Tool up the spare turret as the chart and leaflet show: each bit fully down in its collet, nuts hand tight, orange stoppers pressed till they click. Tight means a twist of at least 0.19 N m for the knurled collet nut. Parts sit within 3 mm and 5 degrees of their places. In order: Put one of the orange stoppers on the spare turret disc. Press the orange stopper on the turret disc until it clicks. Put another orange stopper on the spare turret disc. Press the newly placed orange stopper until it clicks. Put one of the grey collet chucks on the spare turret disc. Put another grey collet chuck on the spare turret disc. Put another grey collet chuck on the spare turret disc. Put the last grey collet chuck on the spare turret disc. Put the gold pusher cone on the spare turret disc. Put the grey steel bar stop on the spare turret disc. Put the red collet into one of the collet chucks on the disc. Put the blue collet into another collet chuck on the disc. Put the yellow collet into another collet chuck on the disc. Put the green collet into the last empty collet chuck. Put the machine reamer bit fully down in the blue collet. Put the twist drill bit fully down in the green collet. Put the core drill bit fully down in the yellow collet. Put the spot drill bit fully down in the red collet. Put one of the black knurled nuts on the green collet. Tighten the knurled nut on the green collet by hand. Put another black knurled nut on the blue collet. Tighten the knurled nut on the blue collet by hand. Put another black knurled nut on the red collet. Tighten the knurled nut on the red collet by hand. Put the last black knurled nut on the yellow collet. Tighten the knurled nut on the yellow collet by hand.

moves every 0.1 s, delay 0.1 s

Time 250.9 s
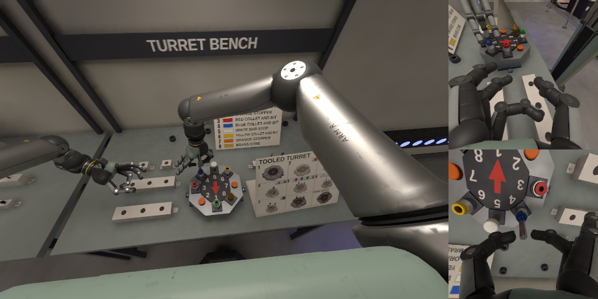C550 R472639348495600496407494464023t500479628i523601630m500520630r477599633e539534324 L410636322588546487484502401036t500528645i523449647m500474646r477522597e365555266 E495550

R536474508499499500500i500501499
R547484513499496500500i500503497m500499500
R552492514500494500500e536488501
R553497514500492500500e535489499
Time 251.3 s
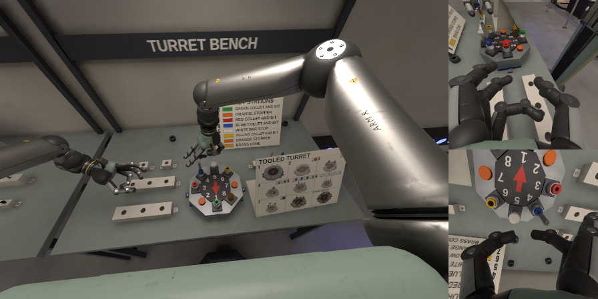C550 R487632352495600496408494461022t500479629i523600631m500519630r477601631e551529325 L410636322588547487484502401036t500528645i523449647m500474646r477522597e364555266 E495550

R552498514500492500500
R551500513500492500500i500503498
R551500513501492499500
R551500513501492499500
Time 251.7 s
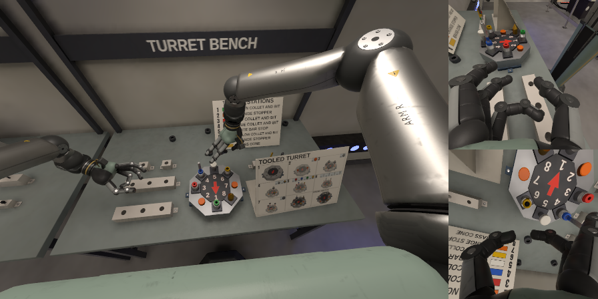C550 R511632359495600496415494448022t500479629i523601630m500519630r477601631e570525324 L410636322588547487484502401036t500528645i523449647m500474646r477522597e364555266 E495550

R553500514500492500500e530504496
R552500514500492500500e531510496
R552501514500492499500e529511495
R553501514501492499500e526511495
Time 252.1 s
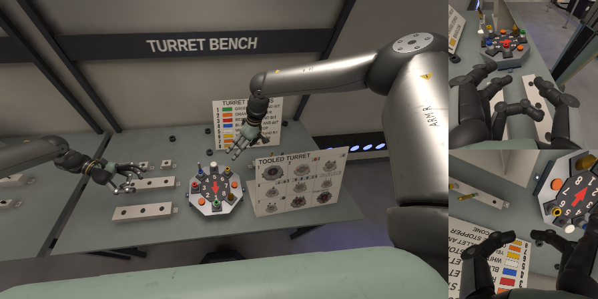C550 R531632365496600495421494439022t500479629i523602629m500519630r477601631e581526322 L410636322588547487484502401036t500528645i523449647m500474646r477522597e364555266 E495550

R551502513501492500500e525511494
R550506514500492500500e521514495
R549513513500492499500e516517497
R543523511501492499500e510520500
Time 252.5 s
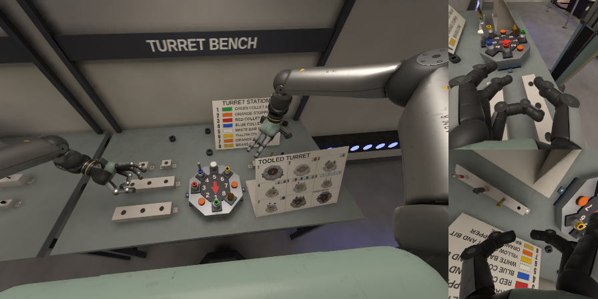C550 R553634372496600495429494430022t500479629i523603629m500519630r477601631e594531319 L410636322588547487484502401036t500528645i523449647m500474646r477522597e364555266 E495550

R535531510501493500500e506526502
R522534506500494500500e500526504
R511532502501495500500
R503518499
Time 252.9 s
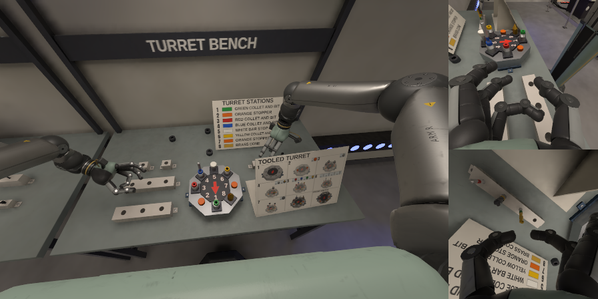C550 R565649376497600495437494423022t500479629i523603629m500519630r477601631e597542319 L410636321588547487484502401036t500528645i523449647m500474646r477522597e364555266 E495550

hold
R500499498500500500500
hold
hold
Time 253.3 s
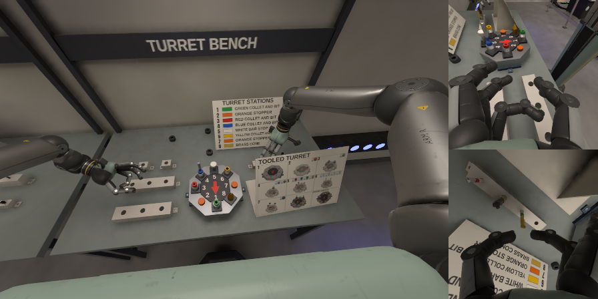C550 R565651376497600495437494422022t500479629i523603629m500519630r477601631e597543320 L410636322588547487484502401036t500528645i523449647m500474646r477522597e364555266 E495550

R499506499
R498513499
R499518499
R500519500501499500500
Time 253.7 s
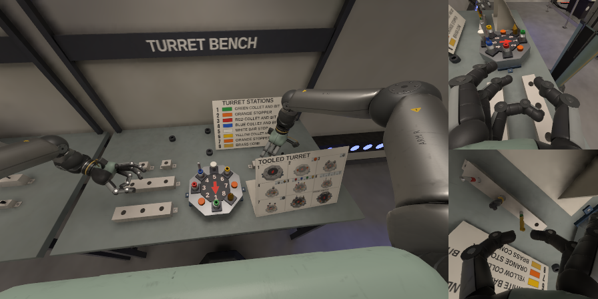C550 R565655376497600495437494422022t500479629i523603629m500519630r477601631e596545320 L410636322588547487484502401036t500528645i523449647m500474646r477522597e364555266 E495550

R500517499
R501513499
R501506499
hold
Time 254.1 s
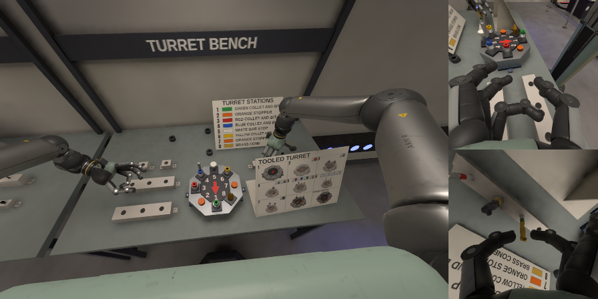C550 R565661376497600496438495422022t500479629i523603629m500519630r477601631e595549321 L410636321588547487484502401036t500528645i523449647m500474646r477522597e364555266 E495550

hold
Rt500502500m500499501r500502498
Rt500505500m500496501
Rm500495500
Rt500504500m500495500
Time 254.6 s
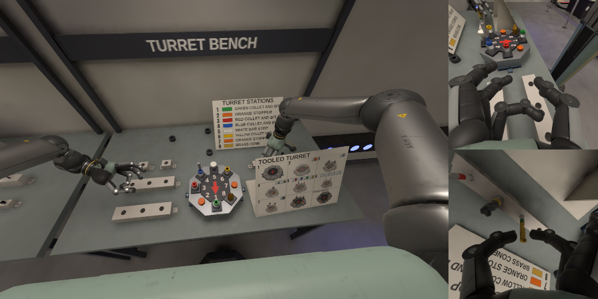C550 R565662376497600496438495422016t500482629i523603629m500516631r477600631e595550321 L410636322588547487484502401036t500528645i523449647m500474646r477522597e364555266 E495550

Rt500504500m500495500
Rm500495500
Rt500504500m500495500
Rt500504500m500497500
Rt500506495i500498502m500489493r500501499
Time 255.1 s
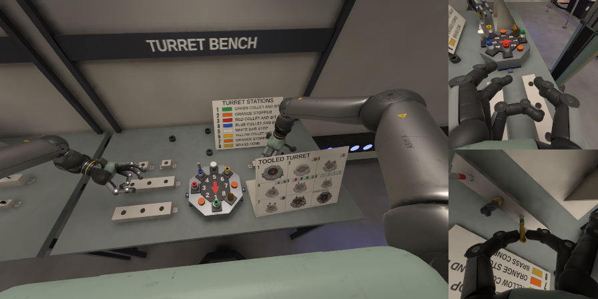C550 R565662376497600496438495422007t500486630i523603629m500511631r477600631e595550321 L410636322588547487484502401036t500528645i523449647m500474646r477522597e364555266 E495550

Rt500512490i500494505m500478483r500498502
Rt500517486m500472475r500495504
Ri500494505m500473477r500493505
Rt500518487i500494505m500471477r500493505
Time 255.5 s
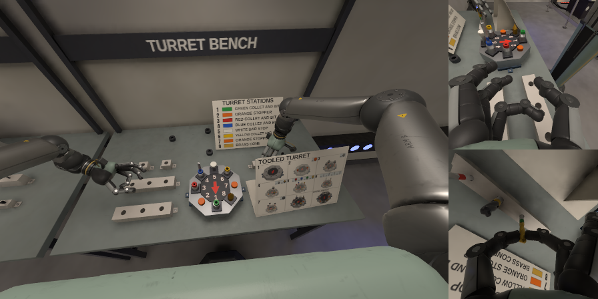C550 R565662376497600496438495422004t500487628i523598633m500509630r477598634e595550321 L410636321588547487484502401036t500528645i523449647m500474646r477522597e364555266 E495550

Ri500493505r500493505
Ri500493505r500493504
R501498499i500494504r500494504
R501489499i500494504r500495503
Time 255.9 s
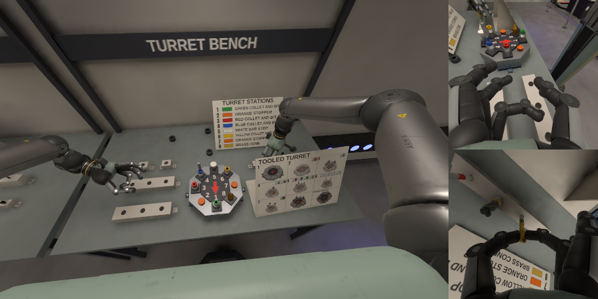C550 R565662376497600496438495422004t500487629i523591639m500509630r477589640e595550321 L410636322588547487484502401036t500528645i523449647m500474646r477522597e364555266 E495550

R501477499r500495503
R501463499r500497501
R499452499
R490449498m500471476r500498501
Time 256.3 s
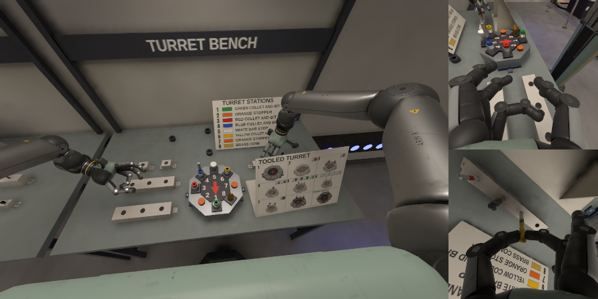C550 R565650376497600496438495422004t500487629i523585642m500509631r477582643e598541319 L410636321588547487484502401036t500528645i523449647m500474646r477522597e364555266 E495550

R480452496i500501499r500496502e492474500
R466462495e482479505
R455471495i500500499r500498501e475485508
R449483494i500498501r500499500e469493511
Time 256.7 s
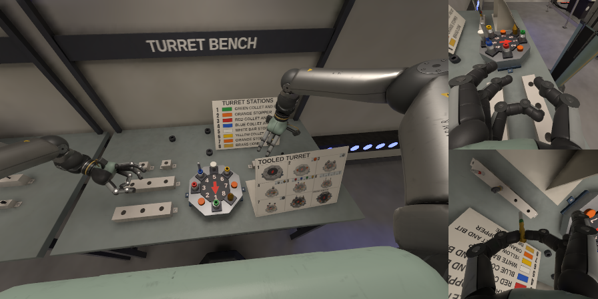C550 R556633375497600496438495422004t500487629i523585642m500509631r477579645e595534319 L410636322588547487484502401036t500528645i523449647m500474646r477522597e364555266 E495550

R447490493i500496502r500499500e466497512
R446494493i500495502
R447496492
R448496487i500497501
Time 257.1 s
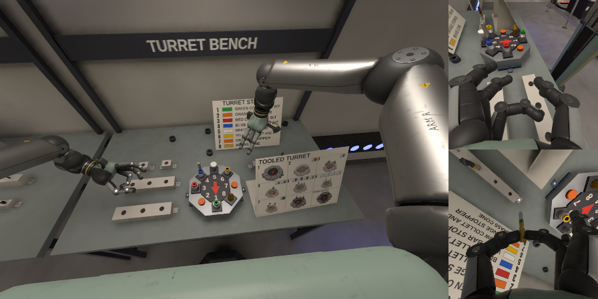C550 R533628373497600496438495422004t500487629i523581644m500509631r477578645e583531323 L410636322588546487484502401036t500528645i523449647m500474646r477522597e364555266 E495550

R451496481
R454496472e475498503
R460495464500500501500e480490500
R468495458e487490499
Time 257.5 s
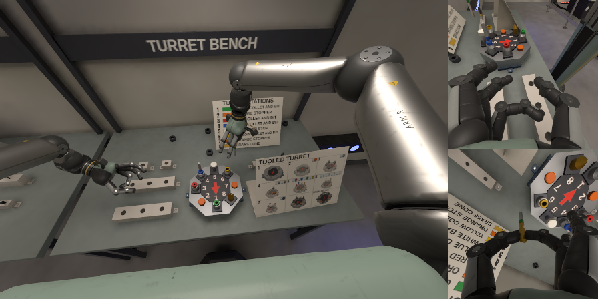C550 R511626365497600496438495422004t500487629i523579644m500509631r477578645e570531325 L410636321588547487484502401036t500528645i523449647m500474646r477522597e364555266 E495550

R475496451e493494499
R483497448e499497499
R488496447
R491496446
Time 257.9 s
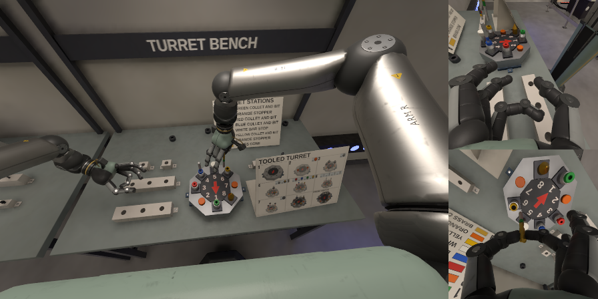C550 R499625345497600496438495422004t500487629i523579644m500509631r477578645e568527325 L410636322588546487484502401036t500528645i523449647m500474646r477522597e364555266 E495550

R492498445
R491501444
R491505447
R494512459e486507503
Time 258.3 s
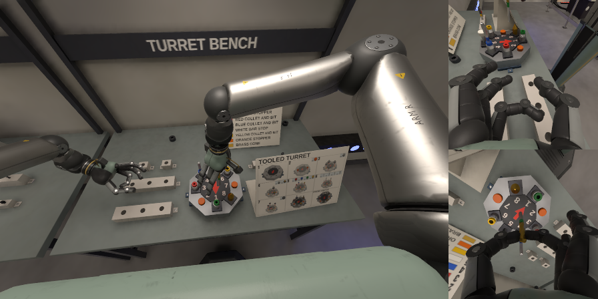C550 R495624321497600497438495422004t500487629i523579644m500509631r477578645e567528325 L410636322588547487484502401036t500528645i523449647m500474646r477522597e364555266 E495550

R496517472
R499512486
hold
hold
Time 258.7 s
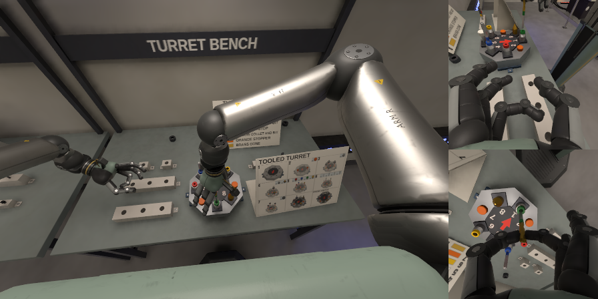C550 R493630309497600496438495422004t500487629i523579644m500509631r477578645e562531326 L410636322588546487484502401036t500528645i523449647m500474646r477522597e365555266 E495550

hold
hold
R500500500499500500500
R501502500498500500500
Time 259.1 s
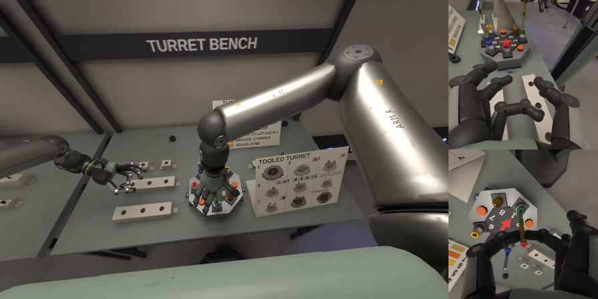C550 R493630309497600496438495422004t500487629i523579644m500509631r477578645e562532326 L410636322588547487484502401036t500528645i523449647m500474646r477522597e364555266 E495550

R501503500498500500500
R501503500498500500500
R501503500
R501504499
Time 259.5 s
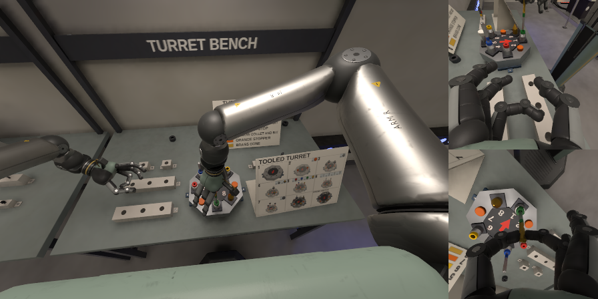C550 R493631309497600493438493422004t500487629i523579644m500509631r477578645e562533327 L410636322588547487484502401036t500528645i523449647m500474646r477522597e364555266 E495550

R501505499
R502505499t500518487i500499501m500471474
R502505499
R501504499
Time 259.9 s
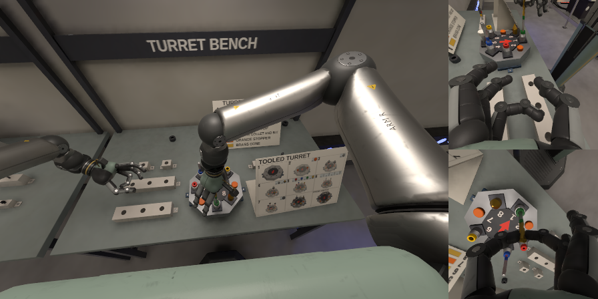C550 R493634309497600493438493422004t500487629i523578645m500509631r477578645e562535327 L410636322588547487484502401036t500528645i523449647m500474646r477522597e364555266 E495550

R501504499
R501505499
R501505499
R501505499
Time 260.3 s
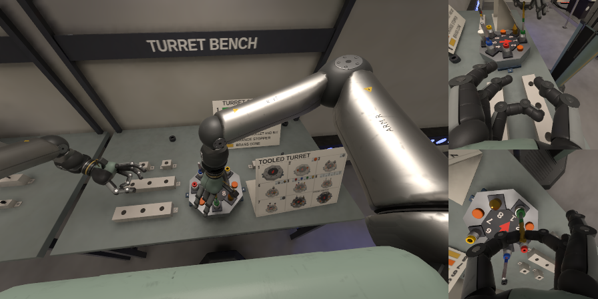C550 R493636309497600493438493422004t500487629i523578645m500509631r477578645e561536327 L410636322588547487484502401036t500528645i523449647m500474646r477522597e364555266 E495550

R501504499
R501504499
R501504499
R501505499
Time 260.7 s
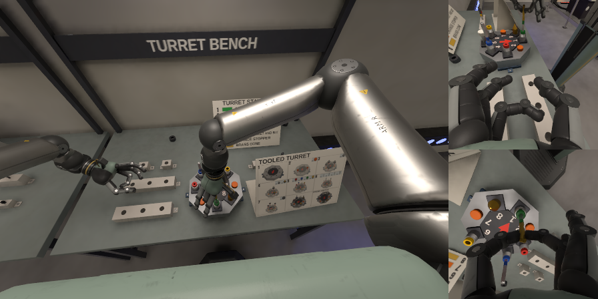C550 R493639309497600493438493422004t500487629i523578645m500509631r477578645e561538327 L410636322588547487484502401036t500528645i523449647m500474646r477522597e364555266 E495550

R501505499
R502505499
R502504499
R501504499
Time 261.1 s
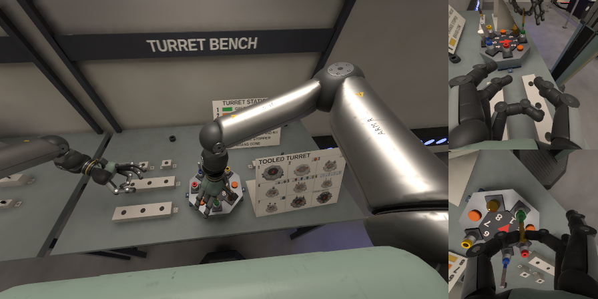C550 R493641309497600493438493422004t500487629i523578645m500509631r477578645e561540328 L410636322588547487484502401036t500528645i523449647m500474646r477522597e364555266 E495550

R501505499
R501505499
R501505499
R501504499
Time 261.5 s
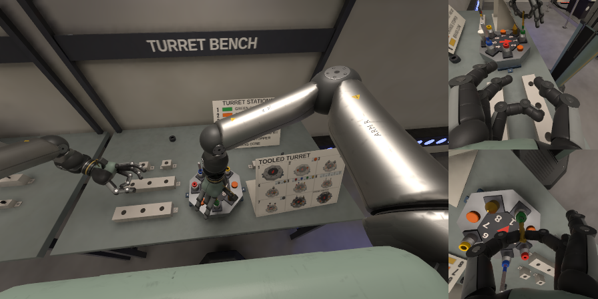C550 R493643309497600493438493422004t500487629i523578645m500509631r477578645e560541328 L410636322588547487484502401036t500528645i523449647m500474646r477522597e364555266 E495550

hold
hold
R501499499
hold
hold
